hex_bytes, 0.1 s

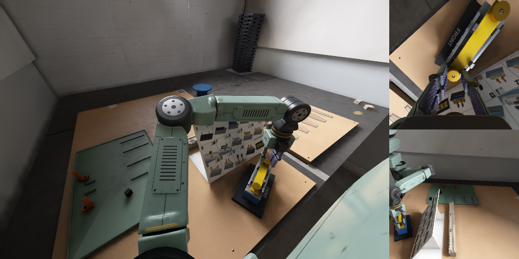R 307 451 361, 2 100 -1, -100 2 7, 30. Base. Camera 577, 0 62 79, 100 0 0

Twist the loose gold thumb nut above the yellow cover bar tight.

80080080080280051FBFA800800800
